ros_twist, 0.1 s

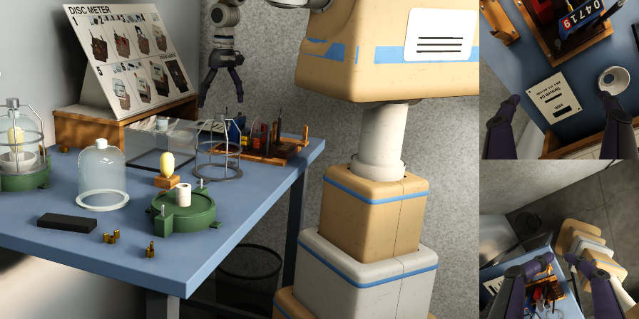R 302 -176 231, 0 0 -100, -96 -27 0, 15, tips 0 -16 146, 0 15 147. L 449 198 108, -1 0 -100, -22 98 0, 126, tips 0 73 146, 0 -72 147. Base. Camera -868 858 413, 83 -46 -31, -47 -88 5

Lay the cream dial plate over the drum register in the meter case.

right_twist: {linear: {x: 0.000, y: 0.000, z: 0.000}, angular: {x: 0.00, y: 0.00, z: 0.00}}
right_gripper: {position: 0.015}
right_thumb: {thumb_x: 0.000, thumb_y: 0.000, thumb_z: 0.000}
right_index: {index_x: 0.000, index_y: 0.000, index_z: 0.000}
left_twist: {linear: {x: 0.139, y: -0.006, z: -0.040}, angular: {x: 0.01, y: 0.00, z: 1.19}}
left_gripper: {position: 0.126}
left_thumb: {thumb_x: 0.000, thumb_y: 0.000, thumb_z: 0.000}
left_index: {index_x: 0.000, index_y: 0.000, index_z: 0.000}
cmd_vel: {linear: {x: 0.000, y: 0.000}, angular: {z: 0.00}}
